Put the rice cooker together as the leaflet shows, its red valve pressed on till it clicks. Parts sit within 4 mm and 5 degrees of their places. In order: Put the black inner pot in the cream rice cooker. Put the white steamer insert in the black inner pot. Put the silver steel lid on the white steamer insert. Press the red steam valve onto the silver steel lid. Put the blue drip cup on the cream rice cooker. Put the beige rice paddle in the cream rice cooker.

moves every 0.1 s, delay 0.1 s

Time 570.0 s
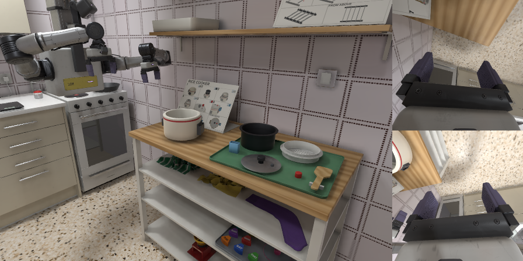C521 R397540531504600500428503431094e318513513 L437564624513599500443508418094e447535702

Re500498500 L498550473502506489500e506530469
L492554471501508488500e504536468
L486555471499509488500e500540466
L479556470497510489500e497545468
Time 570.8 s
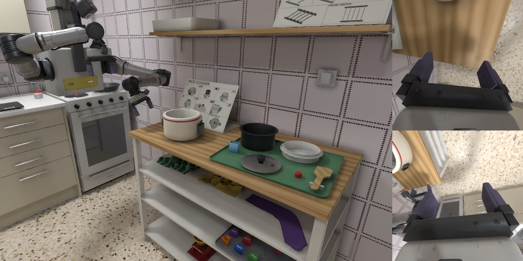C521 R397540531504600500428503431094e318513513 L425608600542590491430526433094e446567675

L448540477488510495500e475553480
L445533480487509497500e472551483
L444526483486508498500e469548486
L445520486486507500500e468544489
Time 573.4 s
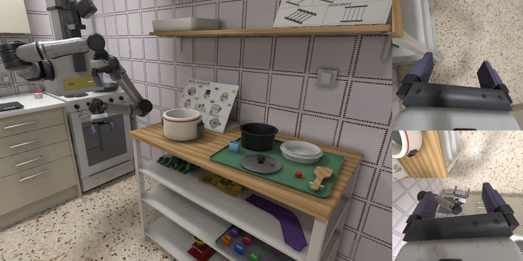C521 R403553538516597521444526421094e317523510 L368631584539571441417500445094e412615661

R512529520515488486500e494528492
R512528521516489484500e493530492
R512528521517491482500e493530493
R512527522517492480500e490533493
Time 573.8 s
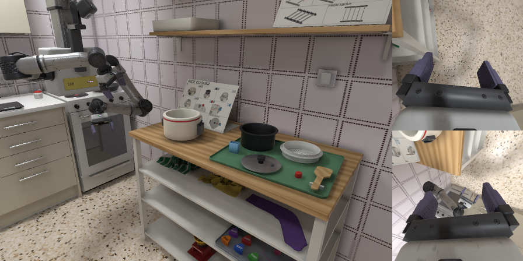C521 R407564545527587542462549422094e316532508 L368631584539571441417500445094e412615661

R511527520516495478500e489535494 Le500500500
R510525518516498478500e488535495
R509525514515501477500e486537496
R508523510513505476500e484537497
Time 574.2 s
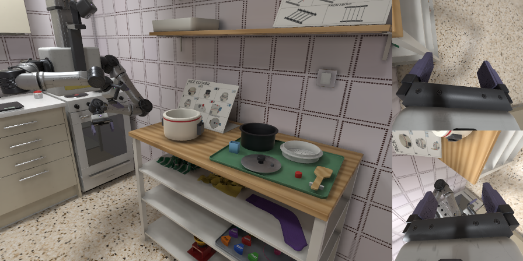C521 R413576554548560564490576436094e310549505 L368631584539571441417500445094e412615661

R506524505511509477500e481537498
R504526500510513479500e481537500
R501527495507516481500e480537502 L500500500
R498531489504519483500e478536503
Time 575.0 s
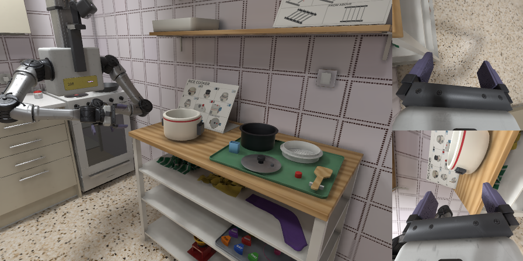C521 R413599550590516540508584447094e295575506 L368631584539571441417500445094e412615661

R473549476492526503500e474526508
R467551478490525507500e474524509
R462551480489524511500e474522509
R457551482489522514500e475519510
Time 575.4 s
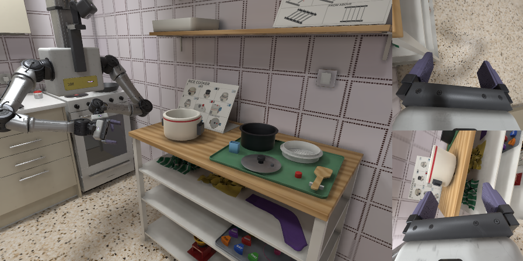C521 R402619541598521502485577438094e284586510 L368631584539571441417500445094e412615661

R453550485488520517500e476517510
R451546488488517519500e477514510
R449543491489515520500e478513509
R448539494490513521500e479511509
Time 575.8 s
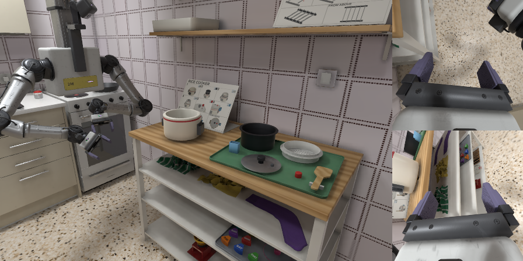C521 R382640535586541470450559436094e274594514 L368631584539571441417500445094e412615661

R449535497491511521500e481510509
R451530499492509521500e483508508
R455525501493507520500e484506506
R459519502495505518500e486505506
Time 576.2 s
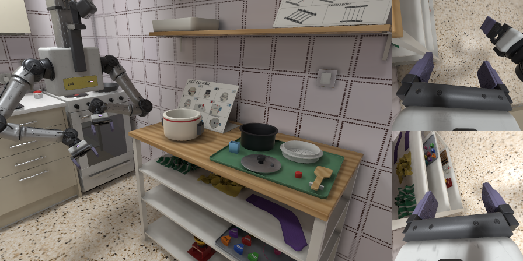C521 R358656533561561449424527441094e263598518 L368631584539571441417500445094e412615661

R464515502496504515500e488504506
R469513502496503513500e490503505
R476510502497502511500e493503504
R483506502498502509500
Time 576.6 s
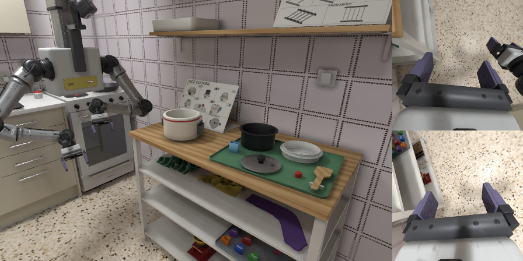C521 R345662534546568443418509444094e259599520 L368631584539571441417500445094e412615661

R489503501499501505500
R495501501499500502500
R499501500
hold
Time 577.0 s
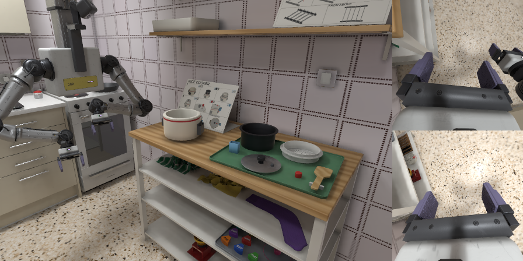C521 R339664535539571441417500445094e258600521 L368631584539571441417500445094e412615661

hold
hold
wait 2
R500497500 L500498500
R500494500e500494501 L500494500e500493501
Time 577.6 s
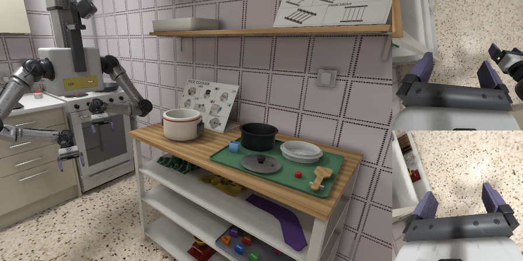C521 R339664535539571441417500445094e258600521 L368631584539571441417500445094e412615661

R500490500e500489501 L500489500e500488501
R500486500e500485501 L500486500e500484501
R500483500e500483500 L500483500e500482501
R500478500e500479500 L500479500e500479500
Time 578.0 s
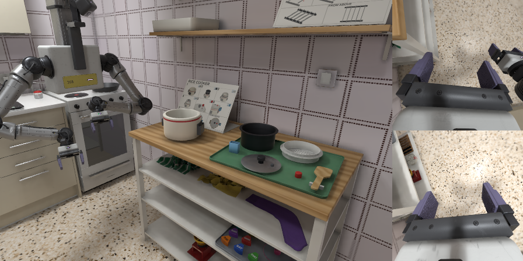C521 R339659535539570441417500445094e258594521 L368626584539571441417500445094e412609661

R500475500e500477499 L500475500e501478499
R500473500e499477499 L500473500e501478498
R500475500e499478499 L500474500e501478498
R500478500e500479500 L500478500e500479500
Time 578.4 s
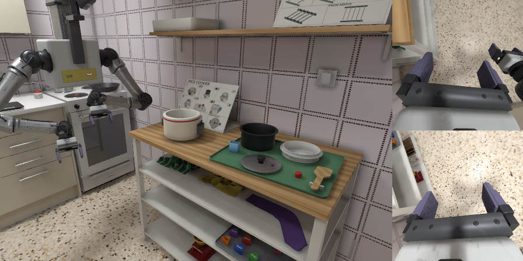C521 R339648535539571441417500444094e258584520 L368615584539571441417500445094e413600660

R500480500e500479500 L500480500e500479501
R500479500e500478500 L500480500e500478501
R500478500e500478500 L500478500e500478500
R500479499e500479500 L500479500e500479501
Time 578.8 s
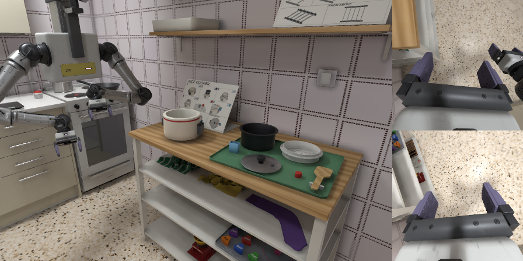C521 R339640535539571441417500444094e258578520 L368608584539571441417500445094e412593661

R500479499e500479500 L500479500e500479500
R499480500e500479500 L500479500e500479500
R500480500e501479500 L500480500e500479500
R500478500e500479500 L500479500e500479500
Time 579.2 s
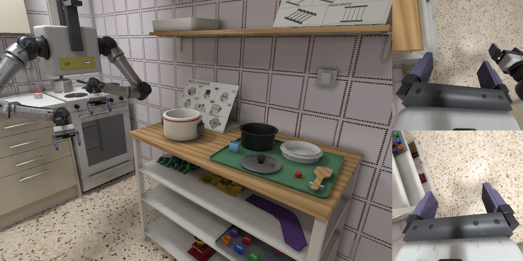C521 R339630535539571441417500445094e258566520 L368598584539571441417500445094e412582661

R500478500e500479500 L500479500e500479500
R500480500e500479500 L500479500e500479500
R500481500e501479500 L500480500e500479501
R500478500e500479500 L500478500e500478500
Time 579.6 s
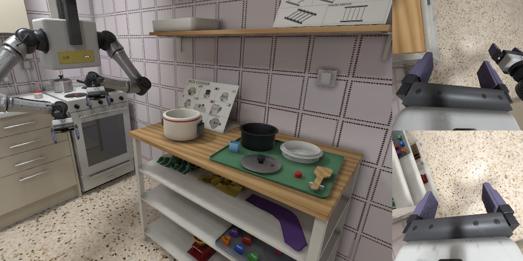C521 R339622535539571441417500445094e258560520 L368590584539571441417500445094e412575661

R500478500e500479500 L500478500e500478500
R500478500e500479500 L500478499e500478500
R500478500e500479500 L500478500e500478500
R500479500e500479500 L500479500e500478501
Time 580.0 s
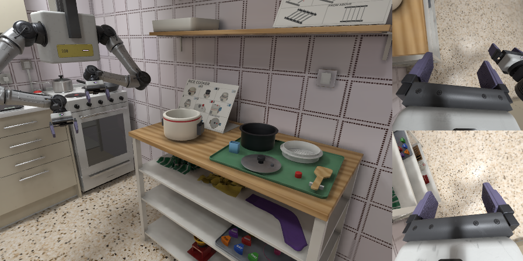C521 R339613535539571441417500445094e258551520 L368581584539571441417500445094e412566660

R500479500e500479500 L500479500e500478501
R500478500e500478500 L500478500e500478500
R500478500e500478500 L500478500e500478500
R500478500e501478500 L500478500e500478500
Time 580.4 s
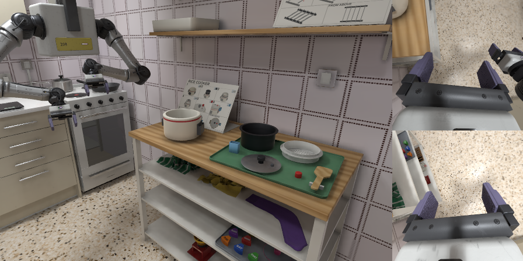C521 R339603535539571441417500445094e258539520 L368570584539571441417500445094e412555660

R500479500e501478500 L500479500e500478501
R500478500e500478500 L500478500e500478501
R500478500e500478500 L500478500e500478500
R500478500e500478500 L500478500e501478500
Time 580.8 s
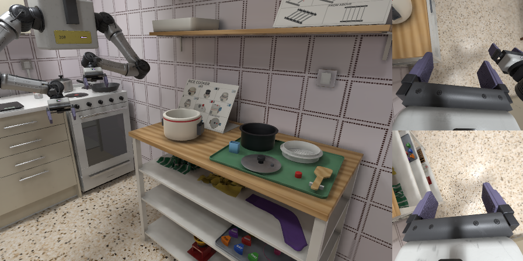C521 R339594535539571441417500445094e258530520 L368561584539571441417500445094e412546661

R500480500e500479500 L500480500e500478501
R500483500e501480501 L500483500e500479502
R500487500e501484501 L500487500e500482502
R500491500e501489501 L500491500e500489502
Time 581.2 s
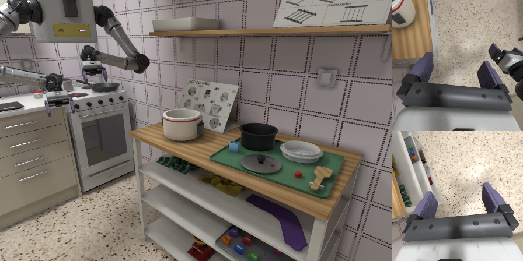C521 R339587535539571441417500445094e258523521 L368554584539571441417500445094e412539661

R500495500 L500495500
hold
hold
hold
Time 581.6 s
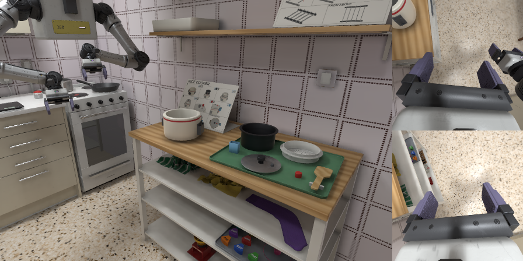C521 R339584535539571441417500445094e258520521 L368552584539571441417500445094e412536661

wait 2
B501500502
B504500505
B507500509
R501499500 B509500513
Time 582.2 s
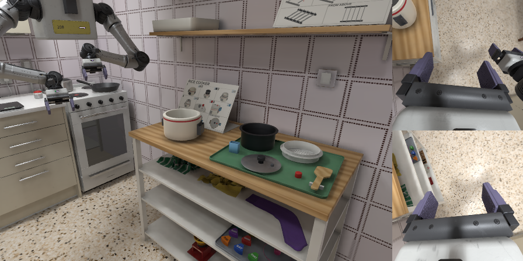C521 R341584534540571441417500444094e261520519 L369552584539571442417500444094e413536662

B512500517
B515499521
B518499524
B520499528
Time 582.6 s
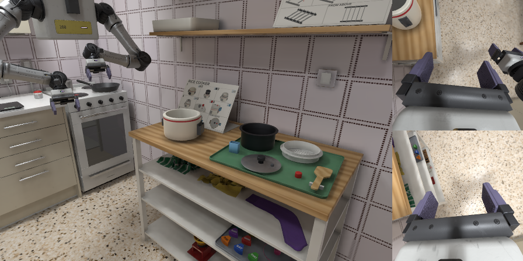C521 R349584533542571443420500440094e269520515 L375552583542571443420500440094e415536663

B524498531
B527497535
B531496538
B533495541
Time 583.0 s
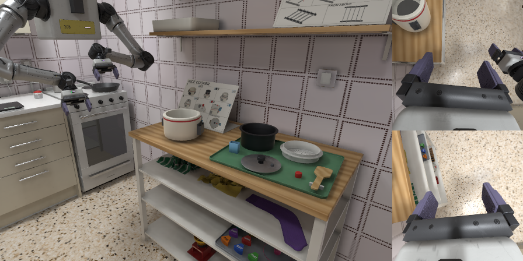C521 R365584530547571447426500433094e287520505 L387552582547571447425500433094e420536665

B537493543
B540491546
B544489550
B546487553
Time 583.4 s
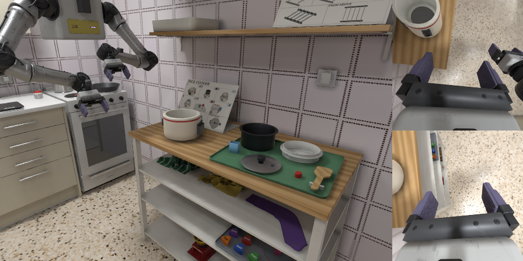C521 R389584526554571453434500424094e315520491 L404552581553571454434500425094e427536667

B549483555
B552480556
B555477559
B556474561
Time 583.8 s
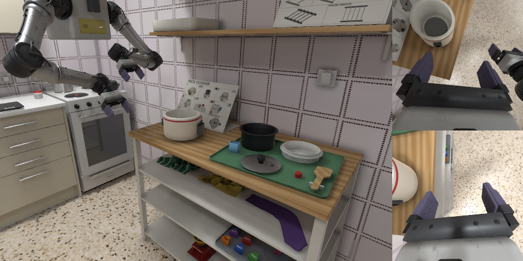C521 R424584521561570464449500414094e362520471 L429552578560571464449500414094e436536667

B558470563
B559466564
B560461566
B559457567
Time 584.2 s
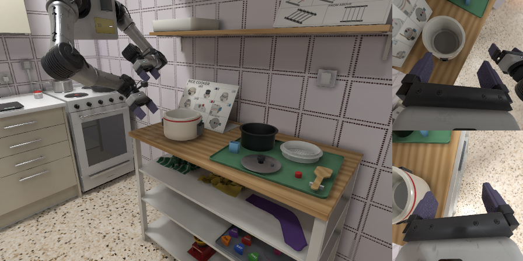C521 R459584518567570476466500406094e408520457 L454552575566571476466500406094e444536662

B558453568
B557450568
B556446569
B554442569
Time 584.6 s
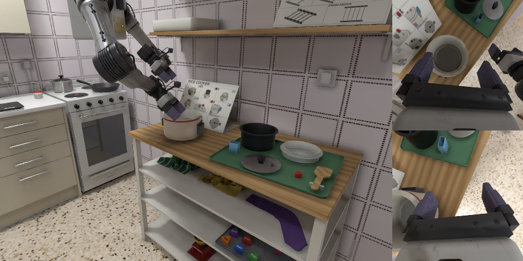C521 R495584516570570489485500401094e457520445 L478552570570571489485500401094e451536653

B551439569
B547437569
B543436569
B540435569
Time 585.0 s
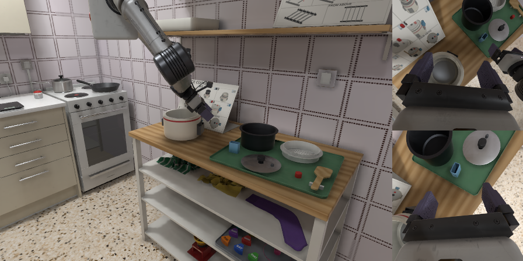C521 R527584514571570504505500400094e504520437 L500552564570571504505500400094e456536640

B536434568
B532433568
B528434566
B523435565
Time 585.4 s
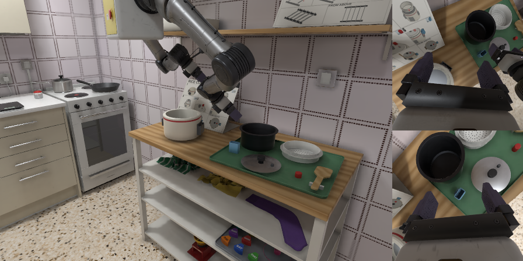C521 R554584515569570518525500403094e546520434 L518552559568571517525500403094e459536624

B519436563
B516439562
B512441560
B509444558
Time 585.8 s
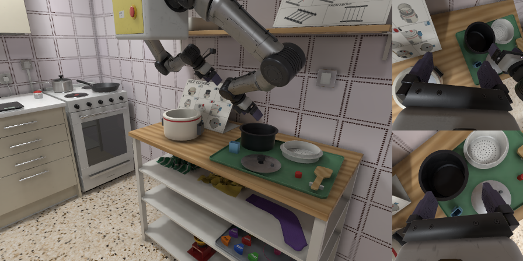C521 R572584517565571529540500409094e572520435 L529552554565571528540500408094e460536611

B506447555
B504451553
B502454551
B500458548
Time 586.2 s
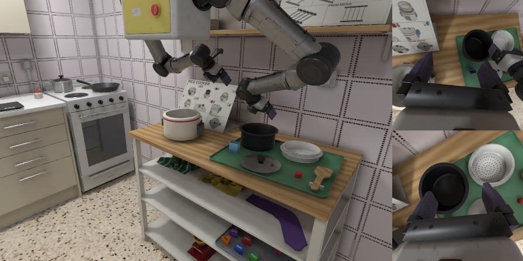C521 R586584520559570539555500416094e599520439 L537552549559571538555500416094e460536594

B498462545
B497465542
B496469539
B496472536
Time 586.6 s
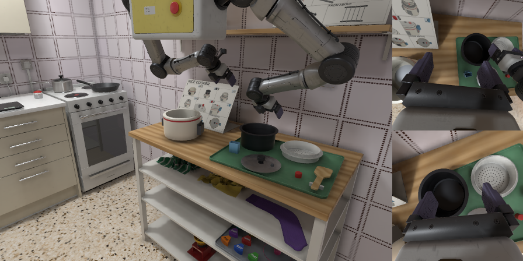C521 R593584524554571546566500424094e617520445 L541552546553571546565500424094e458536580

B496475533
B496479529
B496482525
B496485522
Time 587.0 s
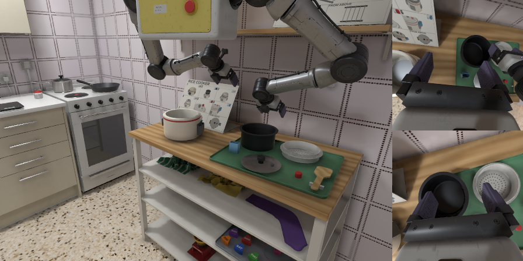C521 R596584526549570551573500431094e628520450 L542552543549571551573500431094e457536569

B497488518
B498490514
B498493511
B498495507
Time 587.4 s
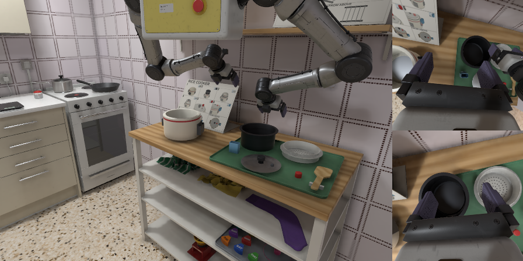C521 R597584528546570554577500436094e634520454 L542552542546571554577500436094e455536562

B499498503
hold
hold
hold
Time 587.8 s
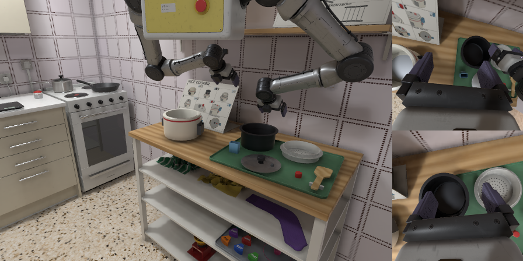C521 R597584528545571555577500436094e634520454 L542552542545571554577500436094e455536561

L500500500
hold
hold
L504507502500500500496
L509515504500500500487
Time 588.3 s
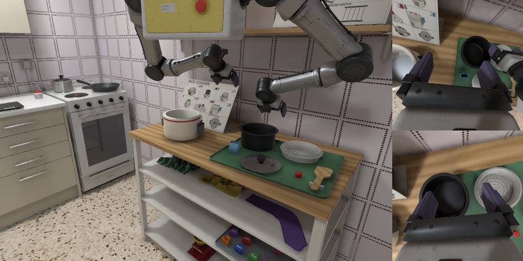C521 R597584528545571555577500436094e634520454 L542552542545571554577500436094e455536561

L514526507
L518533509500501500475
L521540510
L524543511500501500467
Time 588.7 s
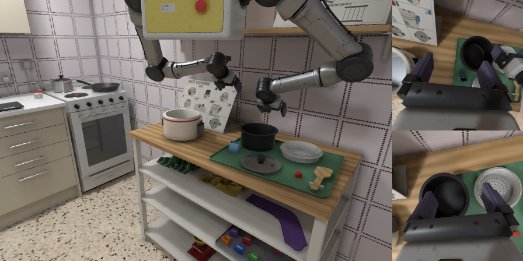C521 R597584528545571555577500436094e634520454 L549563545545571554577500436083e457537560

L525545511500501500500
L525544512500502500475
L523543511
L522540510500501499488
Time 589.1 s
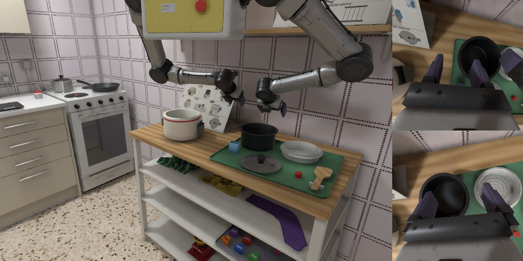C521 R597584528545571555577500436094e634520454 L559582550546571554576501435047e464540556

L518533508
L514524506500501500500
L509516504
L505510503
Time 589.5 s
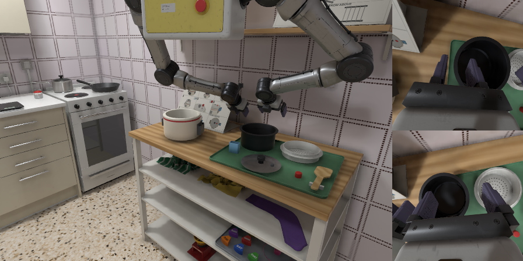C521 R597584528545571555577500436094e634520454 L566595553546571553575501434040e470541552

L502505501
L501502500500500500497
L500500500500500500497
L500500500
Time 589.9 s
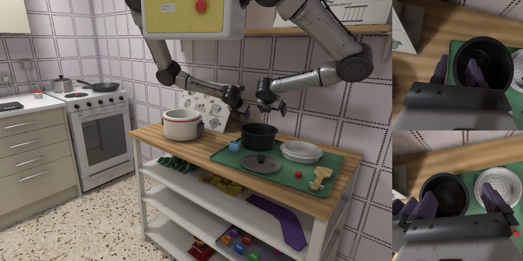C521 R597584528545571555577500436094e634520454 L567597554547571553575500434040e470541552

hold
hold
hold
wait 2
R502508497500501500460 L502506503
